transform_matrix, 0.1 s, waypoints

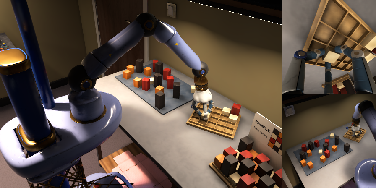R 568 -242 38, 8 -19 -98, 38 -90 21, 36, tips 0 -21 143, 26 11 146, -27 12 146. Base. Camera -239 -808 817, 49 67 -57, 80 -60 -2
matrix: 0.922 0.381 0.077 0.568 0.388 -0.901 -0.192 -0.242 -0.004 0.207 -0.978 0.038; gripper: 0.036; thumb: 0.000 -0.021 0.143; index: 0.026 0.011 0.146; middle: -0.027 0.012 0.146
base: 0.000 0.000 0.000

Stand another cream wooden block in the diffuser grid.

matrix: 0.921 0.382 0.080 0.568 0.390 -0.901 -0.188 -0.242 0.000 0.205 -0.979 0.039; gripper: 0.041; thumb: 0.000 -0.026 0.144; index: 0.029 0.013 0.146; middle: -0.031 0.015 0.146
